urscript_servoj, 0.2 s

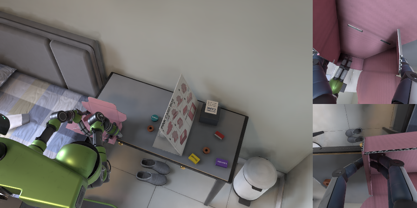R joints -22 13 73 -41 -101 -59, 535 -137 43, 15 -8 -99, 15 99 -5, 5, tips 0 -5 144, 12 17 146, -12 18 146. L joints -5 8 73 34 -38 -163, 584 42 52, 6 -70 -71, 97 20 -12, 126, tips 0 85 139, 12 -84 139, -12 -87 138. Torso joints 686. Base. Camera -199 -528 1633, 54 10 -84, 20 -98 1
servoj([-0.3774, 0.2318, 1.2682, -0.7242, -1.7544, -1.0266]) # right
rq_move(245) # right
set_thumb([0.000, -0.005, 0.144]) # right
set_index([0.012, 0.017, 0.146]) # right
set_middle([-0.012, 0.018, 0.146]) # right
servoj([-0.0880, 0.1403, 1.2733, 0.5991, -0.6582, -2.8500]) # left
rq_move(0) # left
set_thumb([0.000, 0.085, 0.139]) # left
set_index([0.012, -0.084, 0.139]) # left
set_middle([-0.012, -0.087, 0.138]) # left
set_torso([0.686])
set_base([0.000, 0.000, 0.0000])

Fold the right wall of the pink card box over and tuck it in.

servoj([-0.3784, 0.2338, 1.2662, -0.7246, -1.7554, -1.0261]) # right
rq_move(255) # right
set_thumb([0.000, 0.005, 0.138]) # right
set_index([0.012, 0.011, 0.145]) # right
set_middle([-0.012, 0.013, 0.145]) # right
servoj([-0.0903, 0.1407, 1.2706, 0.6004, -0.6567, -2.8531]) # left
set_thumb([0.000, 0.079, 0.142]) # left
set_index([0.012, -0.080, 0.141]) # left
set_middle([-0.012, -0.079, 0.142]) # left
set_base([0.000, 0.000, -0.0001])
